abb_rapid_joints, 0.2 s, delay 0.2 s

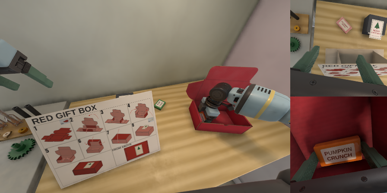R joints 100 63 -86 97 81 -79 137, 504 -384 23, 1 2 -100, -98 21 -1, 90. L joints 133 61 -68 120 94 -106 61, 453 296 356, 39 2 -92, 4 -100 0, 80. Torso joints 407. Base. Camera 196 -8 518, 73 -7 -68, -10 -100 0
T_ROB_R: MoveAbsJ [99.9,62.6,-86.3,96.6,81.4,-78.8,136.6], vmax, fine, tool0;
T_ROB_R: g_MoveTo 89.7;
T_ROB_L: MoveAbsJ [132.6,60.9,-68.4,119.6,94.2,-105.9,60.5], vmax, fine, tool0;
T_ROB_L: g_MoveTo 80.4;
Set_torso [407.3];
Set_base [0.0,0.0,0.0];

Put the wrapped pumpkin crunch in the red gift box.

T_ROB_R: g_MoveTo 104.7;
Set_base [-0.1,-0.1,0.0];
